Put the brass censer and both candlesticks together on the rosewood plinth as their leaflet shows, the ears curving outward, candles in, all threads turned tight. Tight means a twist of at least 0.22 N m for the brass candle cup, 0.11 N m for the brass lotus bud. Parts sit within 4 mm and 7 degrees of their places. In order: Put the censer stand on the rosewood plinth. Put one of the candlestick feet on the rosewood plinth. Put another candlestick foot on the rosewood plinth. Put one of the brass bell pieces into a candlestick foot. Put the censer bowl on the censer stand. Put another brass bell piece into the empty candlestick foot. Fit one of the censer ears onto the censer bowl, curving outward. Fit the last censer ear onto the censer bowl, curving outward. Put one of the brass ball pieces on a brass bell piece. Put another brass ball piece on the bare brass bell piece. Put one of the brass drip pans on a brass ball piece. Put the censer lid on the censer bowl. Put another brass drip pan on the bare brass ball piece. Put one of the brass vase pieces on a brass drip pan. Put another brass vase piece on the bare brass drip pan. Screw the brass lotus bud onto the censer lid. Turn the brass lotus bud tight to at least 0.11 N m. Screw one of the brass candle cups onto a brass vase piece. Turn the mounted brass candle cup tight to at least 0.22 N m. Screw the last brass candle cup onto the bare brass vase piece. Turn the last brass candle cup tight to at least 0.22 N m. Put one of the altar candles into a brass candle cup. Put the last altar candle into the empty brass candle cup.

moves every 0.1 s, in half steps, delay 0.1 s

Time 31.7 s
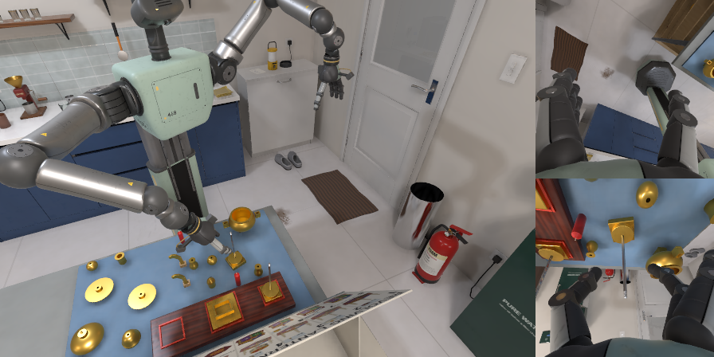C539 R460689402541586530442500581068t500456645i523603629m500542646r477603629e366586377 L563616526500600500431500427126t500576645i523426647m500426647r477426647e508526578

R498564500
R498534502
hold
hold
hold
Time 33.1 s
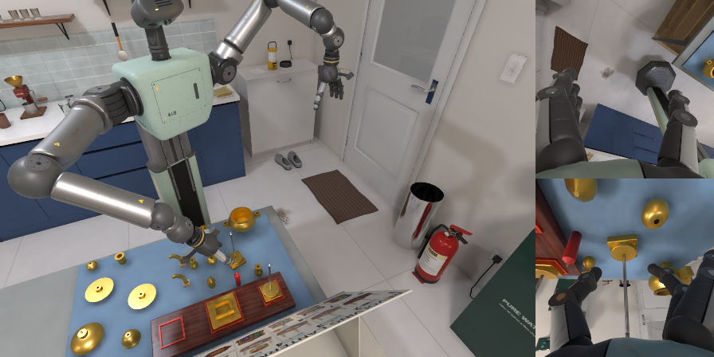C539 R462700402540586530440500580068t500456645i523603629m500542646r477603629e372592377 L563615526500600500431500427126t500576645i523426647m500426647r477426647e508526578

R521544514e542524504
R515540513e538522504
R510528510
R510520508500500498500
R506518509
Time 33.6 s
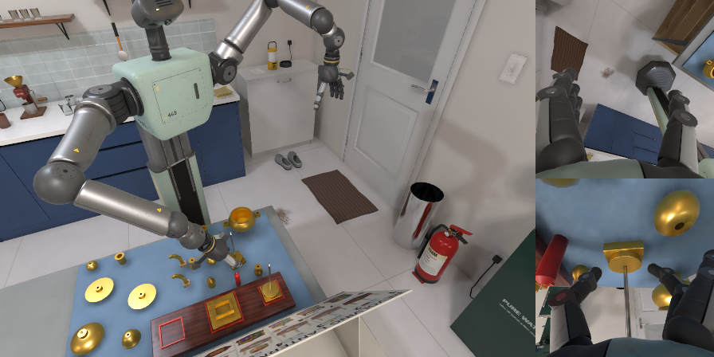C539 R467709405539587531439500579068t500456645i523603629m500542646r477603629e380597378 L563616526500600500431500427126t500576645i523426647m500426647r477426647e508526578

R503510505
hold
hold
hold
Rt500504500m500496500
R496498501t500505500m500495500
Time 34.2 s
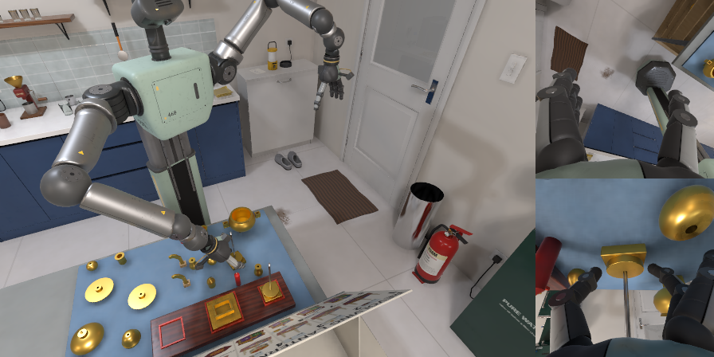C539 R468712406540586531439500579067t500457645i523603629m500541646r477603629e381599378 L563616526500600500431500427126t500576645i523426647m500426647r477426647e508526578

Rm500495500
R496500501500502500500t500505500m500495500
Rt500505500m500495500
Rt500505500m500495500
Rt500505500m500495500
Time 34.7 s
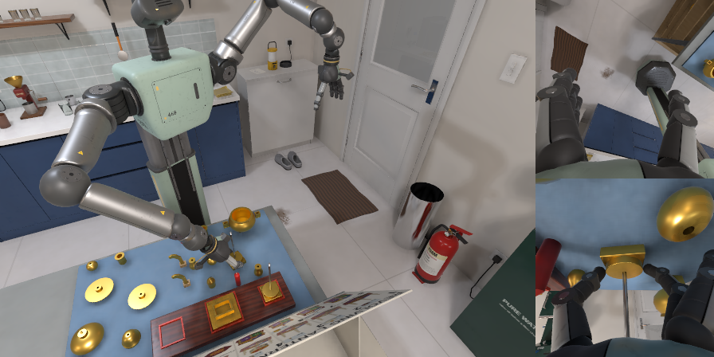C539 R467712406540586531440500580054t500463645i523603629m500534647r477603629e381599378 L563616526500600500431500427126t500576645i523426647m500426647r477426647e508526578

Rt500505500m500495500
Rt500503500m500494499
R498498500500502500500t500511498i500496504m500482496r500496504
Rt500519495i500494505m500470490r500494505
Rt500522494i500494505m500468489r500494505
Rt500523493i500494505m500467488r500494505
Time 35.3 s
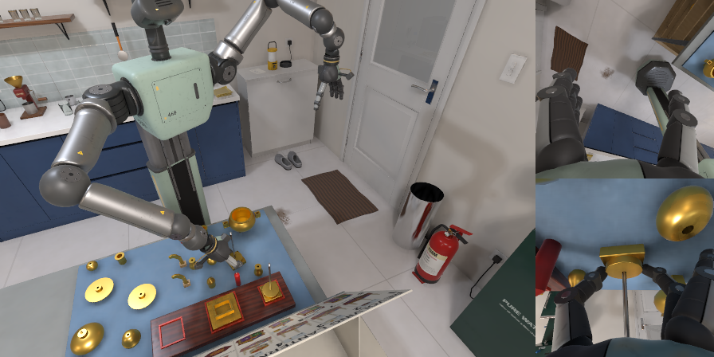C539 R467712406540586530440500580047t500466645i523599633m500530646r477599633e381599378 L563616526500600500431500427126t500576645i523426647m500426647r477426647e508526578

Ri500494505r500494505
Rt500523494i500493505r500493505
Ri500494504r500494504
R498498500500502500500
Ri500496503r500496503
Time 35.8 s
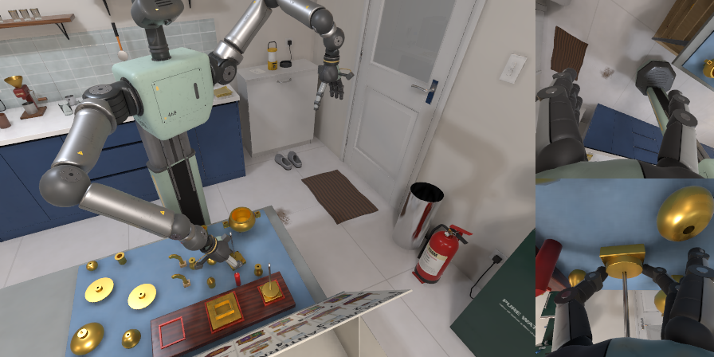C539 R468712406540586530441500580046t500467644i523589640m500531646r477589640e381599378 L563616526500600500431500427126t500576645i523426647m500426647r477426647e508526578

R496494501i500495503r500495503
R498488500i500496502r500496502
R500476500i500499500r500499500
R500462502i500499500r500499500
R498448502i500497502r500497502
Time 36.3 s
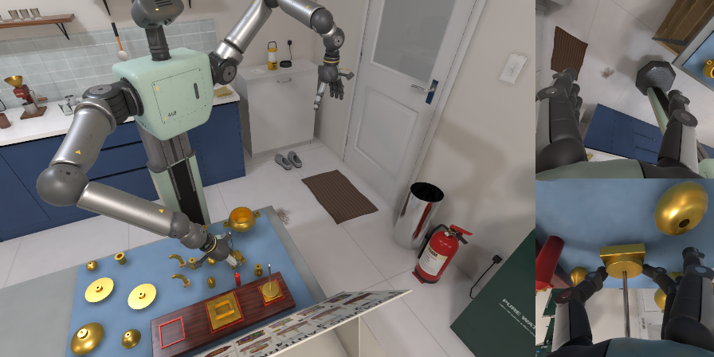C539 R468708406541586530441500581046t500467645i523585642m500531646r477585642e379597378 L563616526500600500431500427126t500576645i523426647m500426647r477426647e508526578

R496446501
R498464500
R498486502
Ri500501499r500501499
hold
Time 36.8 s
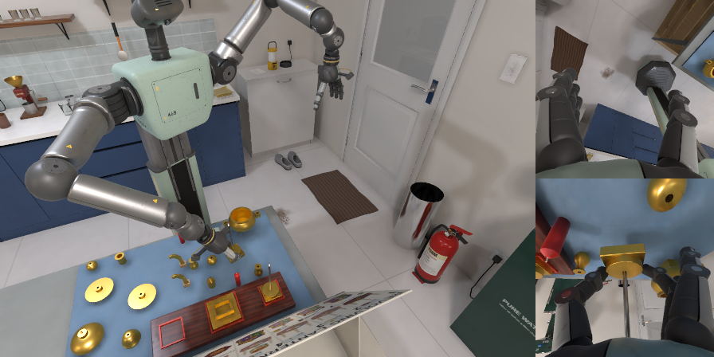C539 R467701406540586530441500581046t500467645i523582644m500531646r477582644e377593377 L563616526500600500431500427126t500576645i523426647m500426647r477426647e508526578

R498492498
R495472497i500498500r500498500
R489450488e481470498
R471450461500504500500i500496502r500496502e463468498
R454460434500508500500e445474499
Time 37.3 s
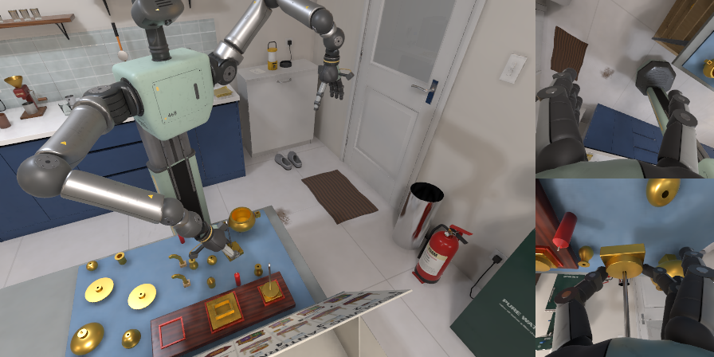C539 R465693402541586529442500581046t500467645i523580644m500531646r477580644e372588377 L563616526500600500431500427126t500576645i523426647m500426647r477426647e508526578

R442474418500510500500e435490501
R441484414500510500500e438504505
R439488413500510502500
R441486414500510502500
R440486410498510500500
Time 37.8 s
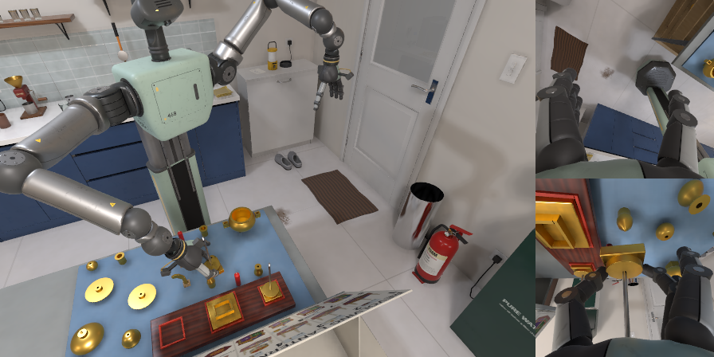C539 R450689378543587526450499587046t500467645i523579645m500531646r477579645e355587378 L563615526500600500431500427126t500576645i523426647m500426647r477426647e508526578

R441488414498510500500
R441488414500510502500
R441488414500510500500
R443488414498510500500
R444496416498510502500
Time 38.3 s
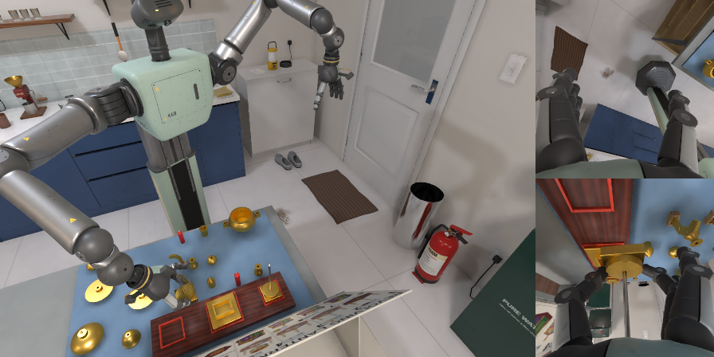C539 R434687354545587521458499591046t500467645i523578645m500531646r477578645e347587380 L563616526500600500431500427126t500576645i523426647m500426647r477426647e508526578

R450526429500508502500
R463556449500506500500
R477566470
R492556489498502500500
R498532502
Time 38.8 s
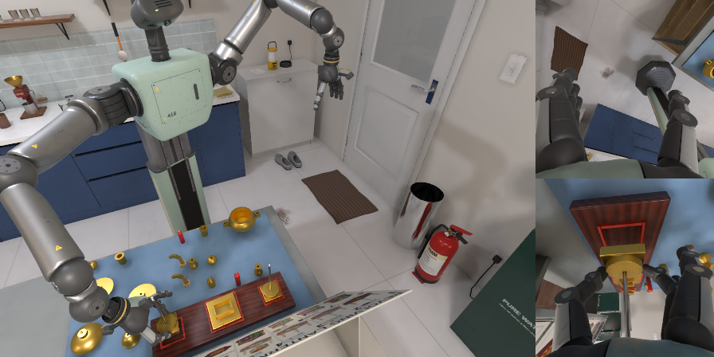C539 R426700341545587520462499593046t500467645i523578645m500531646r477578645e353593379 L563616526500600500431500427126t500576645i523426647m500426647r477426647e508526578

hold
hold
hold
hold
hold
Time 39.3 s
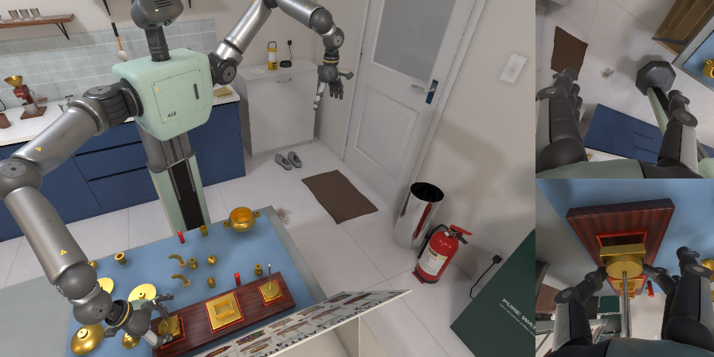C539 R426701341545587519463499593046t500467645i523578645m500531646r477578645e353594379 L563615526500600500431500427126t500576645i523426647m500426647r477426647e508526578

R500496502
hold
hold
hold
R499504504
R499512504
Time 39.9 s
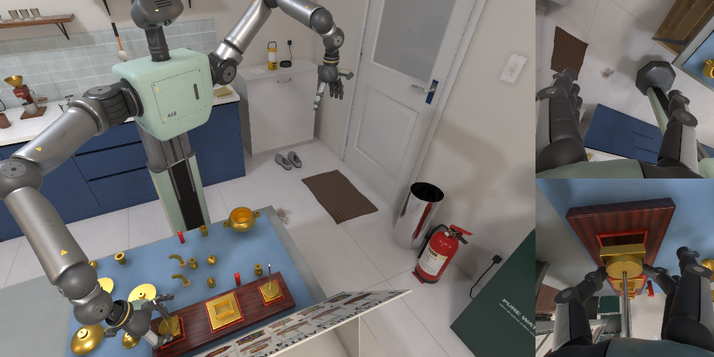C539 R426702341545587519463499593046t500467645i523578645m500531646r477578645e353594379 L563615526500600500431500427126t500576645i523426647m500426647r477426647e508526578

R498514502
R500510500
R500510502
R498508502
R496504503
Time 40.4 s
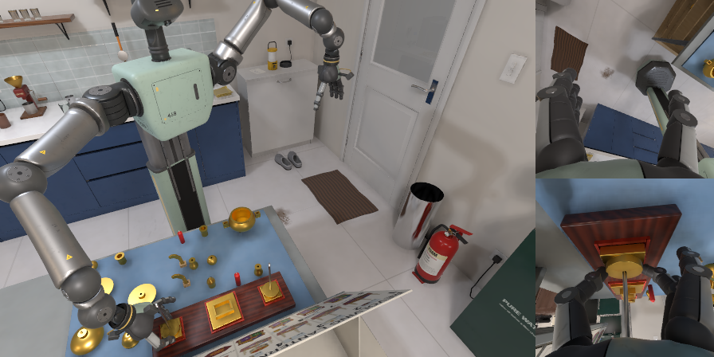C539 R426706342545587519463499593046t500467645i523578645m500531646r477578645e355596379 L563616526500600500431500427126t500576645i523426647m500426647r477426647e508526578

R498498502
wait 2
R498498502t500517496i500499500m500474492r500499500
R498498502500502500500t500506499i500499500m500491498r500499500
Rt500499500i500501500m500500501r500501500
Ri500501500m500501500r500501500
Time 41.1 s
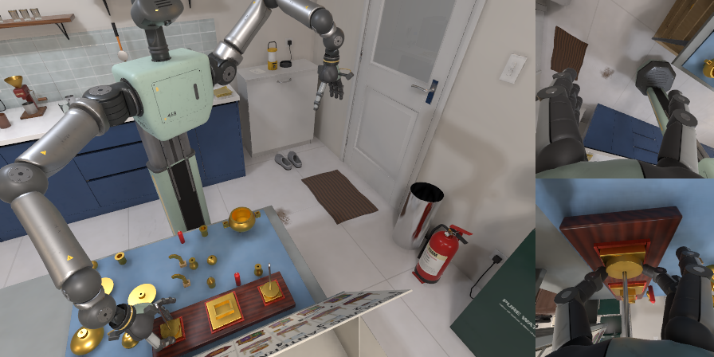C539 R426706341545587519463499593048t500466645i523577645m500532646r477577645e355597379 L563616526500600500431500427126t500576645i523426647m500426647r477426647e508526578

Rt500499500
R498496502
R492484500t500497500m500502500
R483472495t500493500i500508496m500507500r500508496
R469474496t500491500i500513492m500510500r500513492
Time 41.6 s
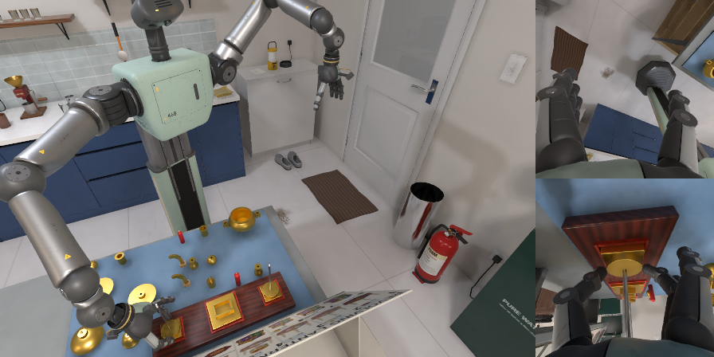C539 R425704341545587518464499593055t500463645i523580645m500535647r477580645e353595379 L563616526500600500431500427126t500576645i523426647m500426647r477426647e508526578

R455484499t500494500i500517489m500507500r500517489
R432494498t500497500i500515489m500503500r500515489
R418502499498500500500i500511492r500511492
R410508500498500502500i500507494r500507494
R412508500i500504497r500504497
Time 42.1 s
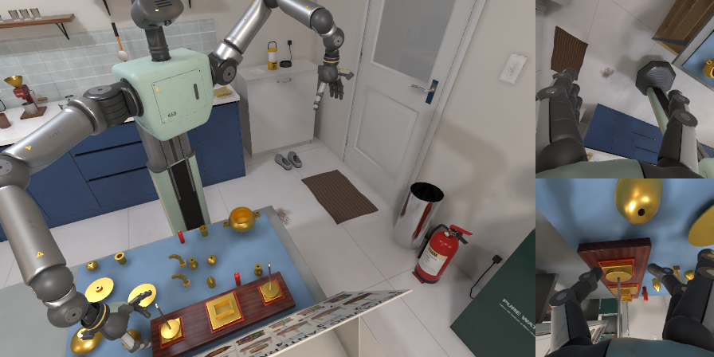C539 R407703340545588518464500593067t500457645i523600631m500541647r477600631e341594382 L563615526500600500431500427126t500576645i523426647m500426647r477426647e508526578

R424506499i500502498r500502498
R445504501500498500500
R470502502
Ri500502498r500502498
Ri500502498r500502498
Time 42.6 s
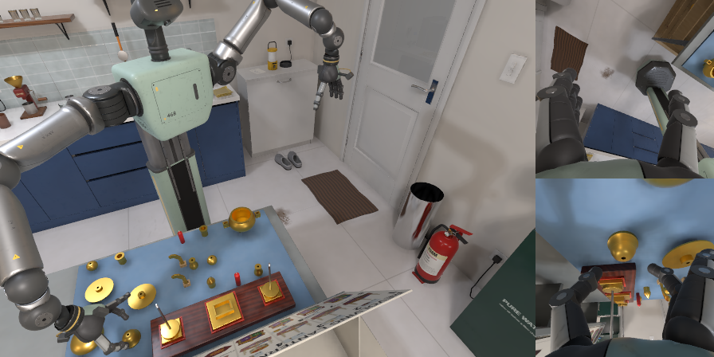C539 R394704340544588518463500593067t500457645i523599633m500541647r477599633e336594385 L563615526500600500431500427126t500576645i523426647m500426647r477426647e508526578

hold
Rt500502500i500504496m500498500r500504496
R500502500498492500500t500505500m500495500
R500510500498486500500
R500526500500486500500t500503500
R500540500500490500500t500510499i500502498m500486498r500502498
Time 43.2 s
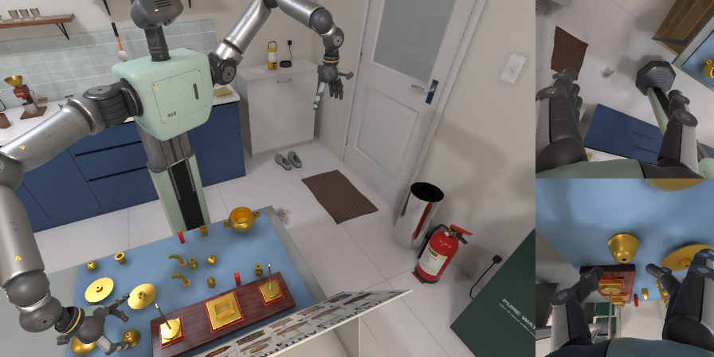C539 R394706339543588520457500590059t500461645i523598633m500538647r477598633e340595383 L563615526500600500431500427126t500576645i523426647m500426647r477426647e508526578

R498538502500494500500t500501500i500505496m500498500r500505496
R498526502m500501500
R498512502
Rm500503500
hold
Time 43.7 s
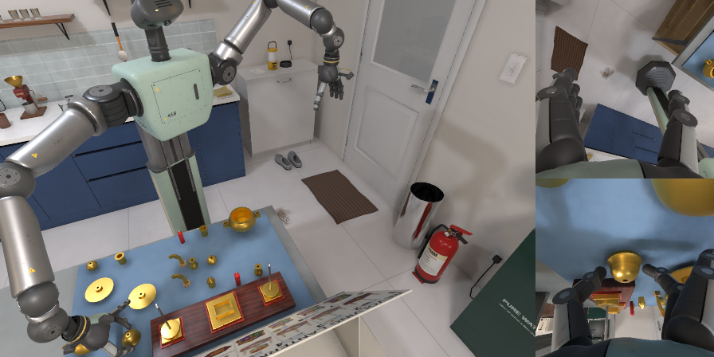C539 R394714339542588522453500588054t500463645i523601631m500535647r477601631e344599382 L563615526500600500431500427126t500576645i523426647m500426647r477426647e508526578

hold
Rt500502500m500498500
Rt500505500m500495500
R500498502498502500500
Rt500505500m500495500
Rt500505500m500495500
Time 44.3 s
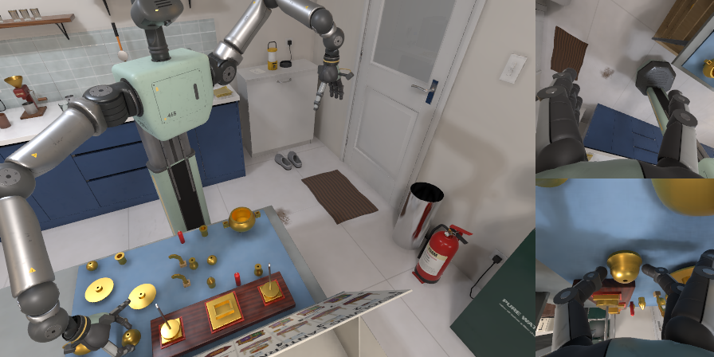C539 R394714339542588522454500589049t500465645i523602630m500532647r477602630e344599382 L563616526500600500431500427126t500576645i523426647m500426647r477426647e508526578

Rt500505500m500495500
Rt500505500m500495500
Rt500502500m500501500
R498498502500502500500t500505499i500500499m500491498r500500499
Rt500511497i500497503m500481494r500497503
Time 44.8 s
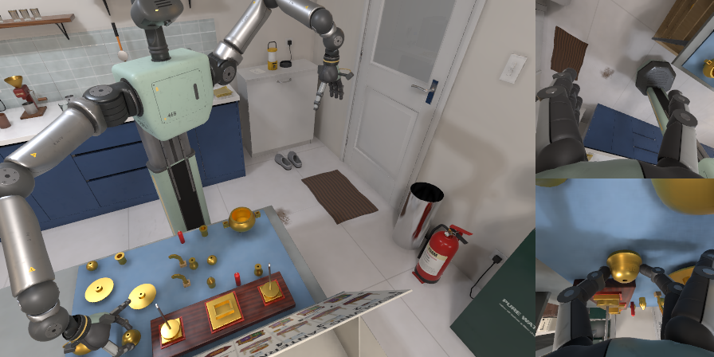C539 R394714339542588521455500589041t500470645i523601630m500529647r477601630e343599382 L563616526500600500431500427126t500576645i523426647m500426647r477426647e508526578

Rt500516495i500494505m500474491r500494505
Ri500493505m500476492r500493505
R498494502t500517495i500493505m500476492r500493505
R498488502i500493505r500493505
R500472502500500500500i500493504r500493504
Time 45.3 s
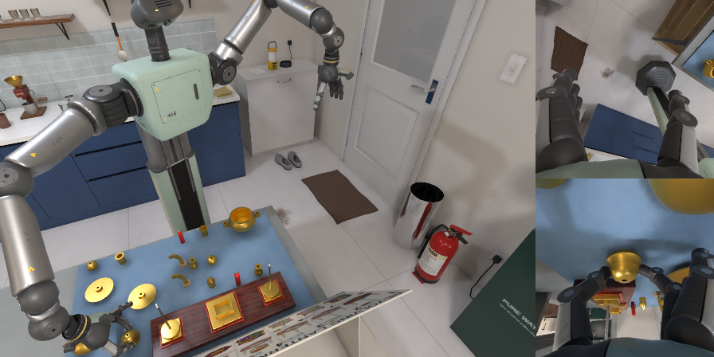C539 R394713339542588521455500589037t500471645i523592638m500526646r477592638e343598382 L563616526500600500431500427126t500576645i523426647m500426647r477426647e508526578

R500454502i500493504r500493504
R500430502
R499410504i500494503r500494503e466470511
R501398504e466472511
R500390502i500494503r500494503
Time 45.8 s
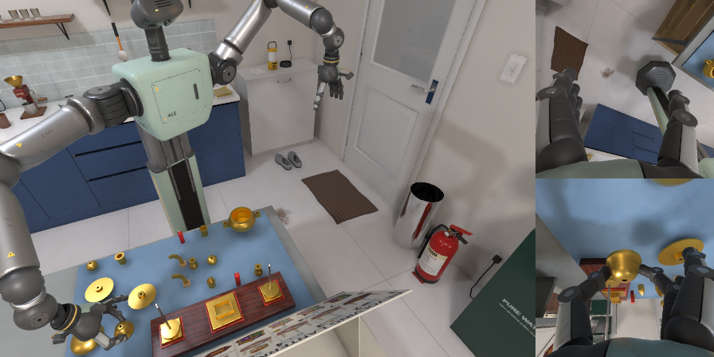C539 R394694339542588521455501589037t500471645i523582643m500526646r477582643e334591385 L563615526500600500431500427126t500576645i523426647m500426647r477426647e508526578

R500390502
R505390503502500500500
R522398510502502500500
R544410515502506500500
R570436524500512500500
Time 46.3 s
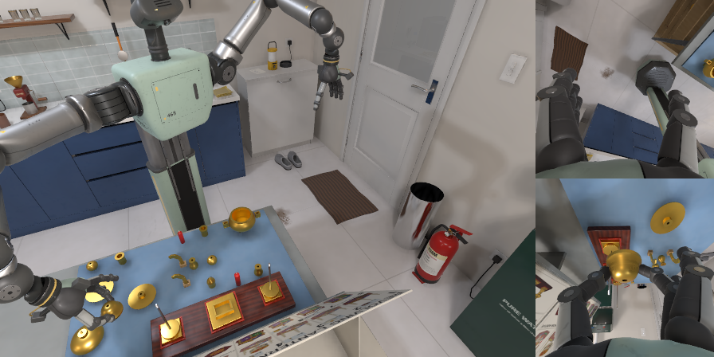C539 R399667341543588520457500590037t500471645i523579645m500526646r477579645e328585388 L563615526500600500431500427126t500576645i523426647m500426647r477426647e508526578

R590462530500514500500
R599478533500516500500
R603484532500516500500
R601488532500516500500
R601488534500518500500e545484480
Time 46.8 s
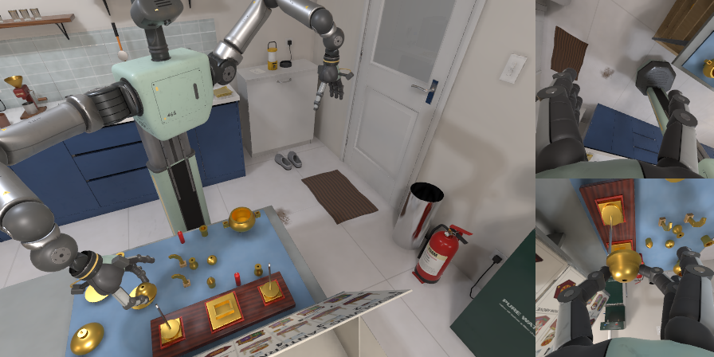C539 R425661348545588514471500596037t500471645i523579645m500526646r477579645e334584385 L563616526500600500431500427126t500576645i523426647m500426647r477426647e508526578

R601486534500518498500e553486481
R601484534500516498500e561490479
R599488533500516500500e567494478
R601488532500518498500e572492481
R601486532500518498500
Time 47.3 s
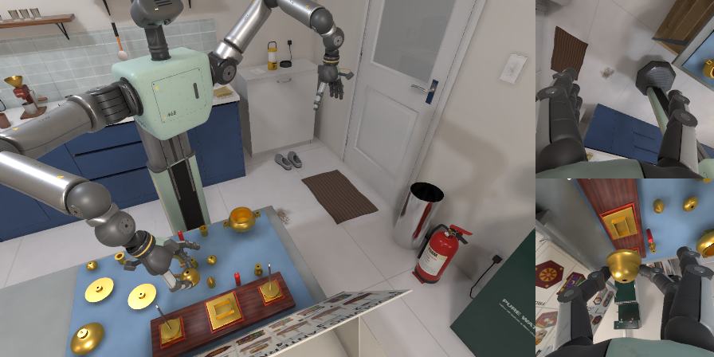C539 R453658357546588506487500599037t500471645i523579645m500526646r477579645e350581380 L563616526500600500431500427126t500576645i523426647m500426647r477426647e508526578

R601484532500516500500
R601486534500516500500
R599488533500518500500
R601486532498518498500
R598488531498516498500e597492504
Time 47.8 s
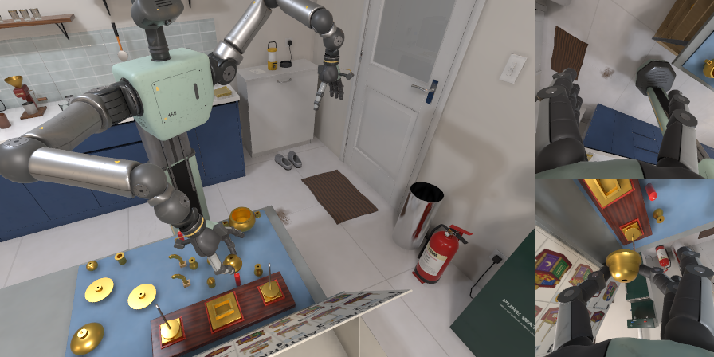C539 R481655366547588499503500600037t500471645i523579645m500526646r477579645e374579377 L563616526500600500431500427126t500576645i523426647m500426647r477426647e508526578

R594496531500516500500e598494510
R588506531500516500500e595500515
R559528520500510498500
R526542509500504498500
R502532500
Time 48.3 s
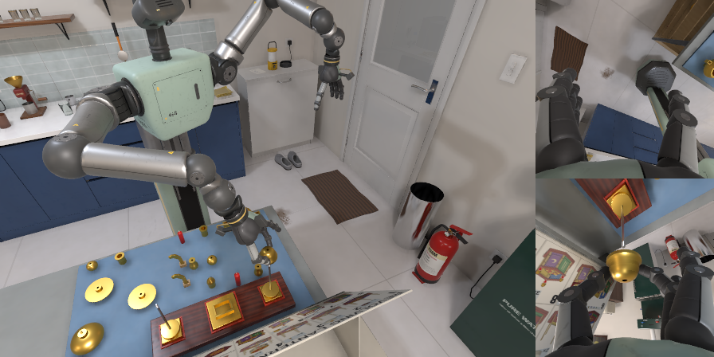C539 R500661372546588494514499599037t500471645i523579645m500526646r477579645e393581380 L563616526500600499431500427126t500576645i523426647m500426647r477426647e508526578

hold
hold
hold
hold
hold
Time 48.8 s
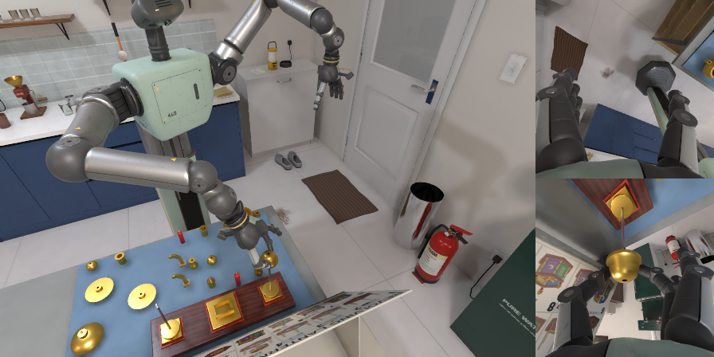C539 R500662372547588494514499599037t500471645i523579645m500526646r477579645e393582380 L563616526500600500431500427126t500576645i523426647m500426647r477426647e507526578

R496498501
hold
hold
hold
hold
R498506500
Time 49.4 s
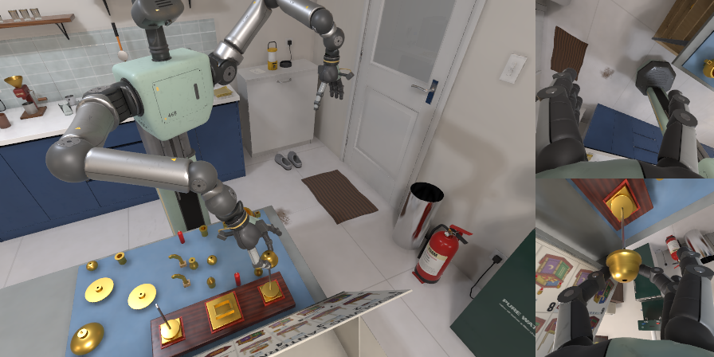C539 R500662371547588494514499599037t500471645i523579645m500526646r477579645e393582380 L563616526500600500431500427126t500576645i523426647m500426647r477426647e508526578

R498514500
R498516500
R498512500
R496510501
R496510501
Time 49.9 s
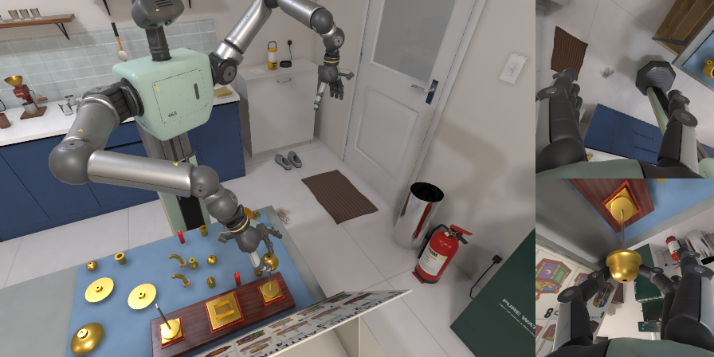C539 R500666371547588494514499599037t500471645i523579645m500526646r477579645e394584380 L563616526500600500431500427126t500576645i523426647m500426647r477426647e508526578

R496506501
hold
hold
R498520500
R498544500
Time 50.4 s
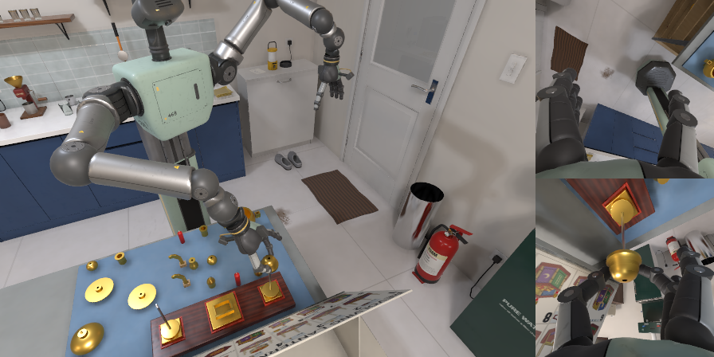C539 R500668371547588494514499599037t500471645i523579645m500526646r477579645e394586380 L563616526500600500431500427126t500576645i523426647m500426647r477426647e508526578

R496568501
R498584500e520540506
R498586498
R496582501
R496574501
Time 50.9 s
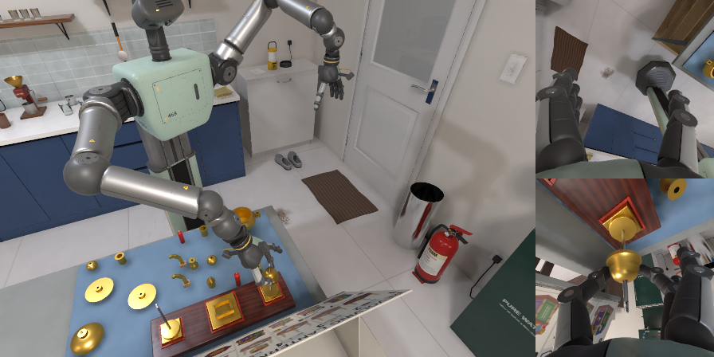C539 R501688371547588494514499599037t500472645i523579645m500527646r477579645e397596381 L563616526500600500431500427126t500576645i523426647m500426647r477426647e507526578

R496560501
R496542501500500500500
R496528501
R496512501
hold
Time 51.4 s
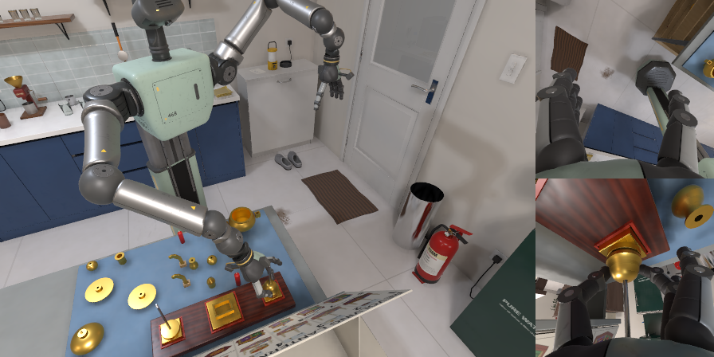C539 R500702371547588494514499599037t500472645i523579645m500527646r477579645e399603383 L563616526500600500431500427126t500576645i523426647m500426647r477426647e507526578

hold
hold
Rt500508498m500487497
Rt500501500m500499500
Rt500499500m500501500
R498498500500502500500
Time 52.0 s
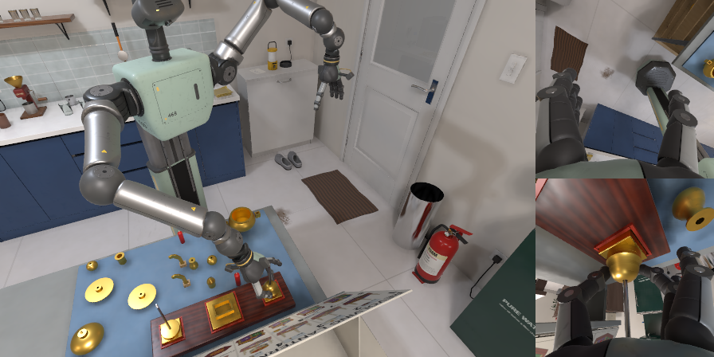C539 R500702371547588494514499599039t500471645i523579645m500527646r477579645e399603383 L563616526500600499431500427126t500576645i523426647m500426647r477426647e507526578

Rt500499500m500501500
R498496500t500499500
R490482502t500495500i500502499m500505500r500502499
R482468504t500490500i500512493m500509500r500512493
R477458505t500489500i500516491m500511500r500516491
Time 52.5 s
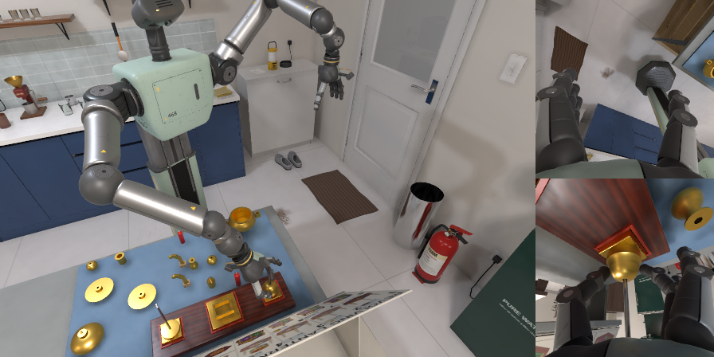C539 R499700372546588494515499599046t500468645i523580644m500531647r477579644e397601382 L563616526500600500431500427126t500576645i523426647m500426647r477426647e507526578

R474460512500502500500t500488500i500516490m500511500r500516490
R480468539500508502500t500488500i500513491m500511500r500513491e489478494
R482480571501514506500t500487500i500509493m500512500r500509493
R484490591502518508500t500487500m500512500
R483502594502518510500t500487500m500512500
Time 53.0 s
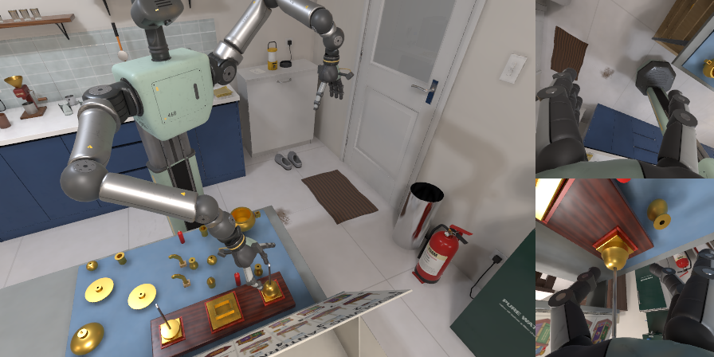C539 R494692380545589492520499598076t500453645i523600632m500546647r477600632e393597380 L563615526500600500431500427126t500576645i523426647m500426647r477426647e508526578

R487526564501512506500t500490500m500510500
R492542530500506502500i500501499r500501499
R496534509
hold
R496500499
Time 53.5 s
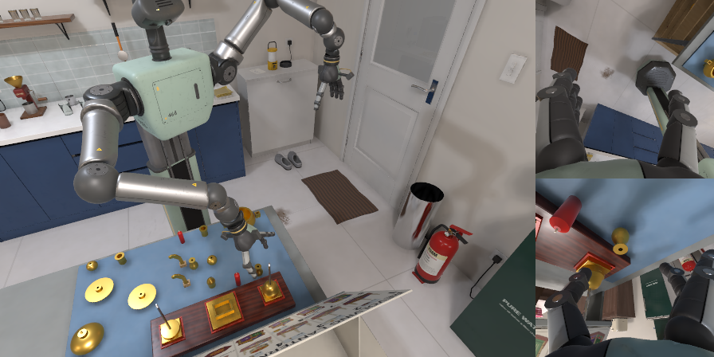C539 R492698394540591488530499595101t500440645i523602630m500559647r477602630e397601382 L563616526500600499431500427126t500576645i523426647m500426647r477426647e508526578

Ri500502498r500502498
hold
hold
R498494500e509490502 L498494500
R498482500e509478502 L496482501e503484493
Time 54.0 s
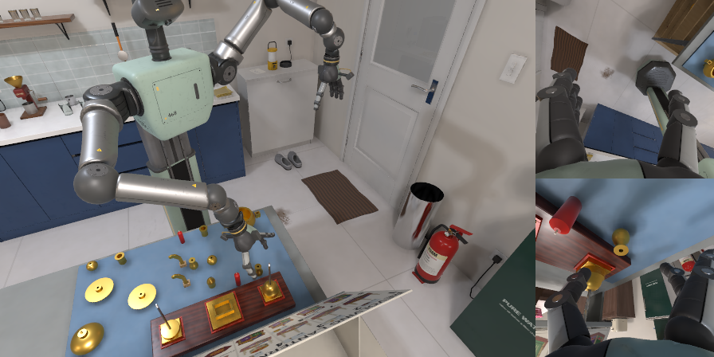C539 R492699394539591488530499595103t500439645i523601631m500559647r477601631e398600382 L563616526500600499431500427126t500576645i523426647m500426647r477426647e508526578

R498466500500500500500e506468501 L496466501e503470493
R496452501e502460502 L496452501e500460492
R498446500e502456500 L496446501e500454492
R498450500e502458502 L496450501e502456491
R496460501e504462501 L496458499e505460493
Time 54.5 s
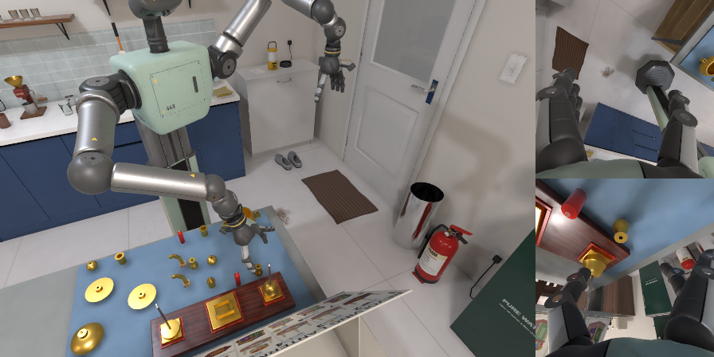C539 R492688394539591488530499595103t500439645i523601631m500559647r477601631e398590382 L563605526500600499431500427126t500576645i523426647m500426647r477426647e507515578

R498462500e504462501 L498460498e505460493
R498456500e504460501 L498458500e503458493
R498456500e502460502 L496458501e503460493
R496466499e504466501 L494466501e507464496
R496484501e505478503 L496482501e509476496
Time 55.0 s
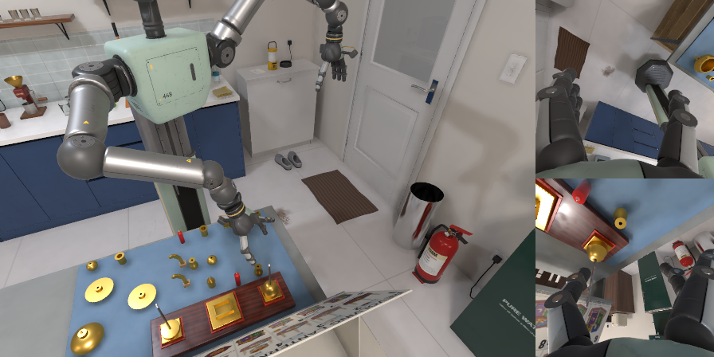C539 R492677394539591488530499595103t500439645i523601631m500559647r477601631e398579382 L563594526500600500431500427126t500576645i523426647m500426647r477426647e507505578

hold
hold
hold
R498496498
R496496501
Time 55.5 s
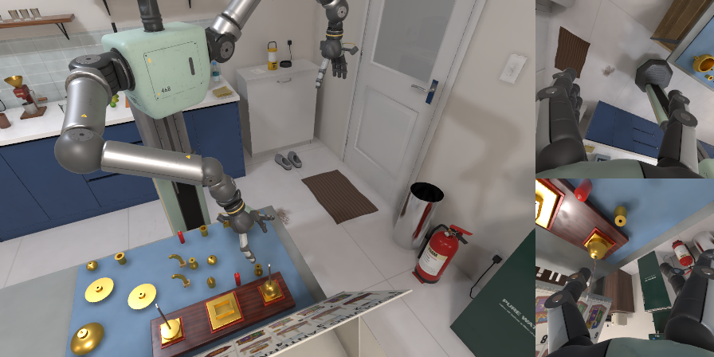C539 R492676394539591488530499595103t500439645i523601631m500559647r477601631e398578382 L563593526500600500431500427126t500576645i523426647m500426647r477426647e508504578

R490500519500504502500 L494496501
R482508543501508504500
R473514567501512506500
R469518584503516505500
R464520593503518505500
